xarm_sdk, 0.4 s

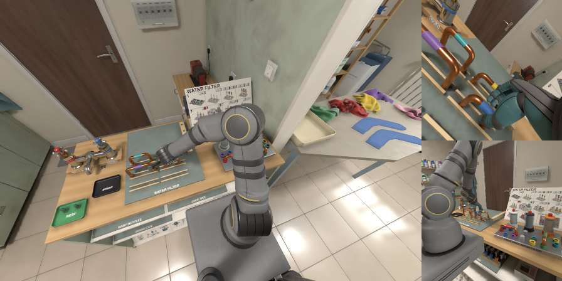R 437 207 924, -1 0 -100, 100 1 -1, 27, tips 13 20 105, 18 59 105, 4 60 106. Base. Head -19 51. Camera 12 135 1546, 60 -20 -78, -32 -95 0
arm.set_servo_cartesian([436.9, 207.1, 923.9, -179.6, -0.1, 90.3])
arm.set_gripper_position(287)
arm.move_thumb(12.8, 19.7, 104.7)
arm.move_index(17.8, 59.3, 105.2)
arm.move_middle(3.6, 59.6, 105.6)
base.move(0.0, 0.0, 0.0)
head.move(-18.9, 51.0)

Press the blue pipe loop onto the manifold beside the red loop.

arm.set_servo_cartesian([437.3, 207.5, 923.4, -179.7, -0.1, 90.3])
arm.set_gripper_position(249)
arm.move_thumb(12.8, 22.6, 104.7)
arm.move_index(17.8, 57.3, 105.2)
arm.move_middle(3.6, 55.6, 105.6)
base.move(0.0, -0.1, 0.0)
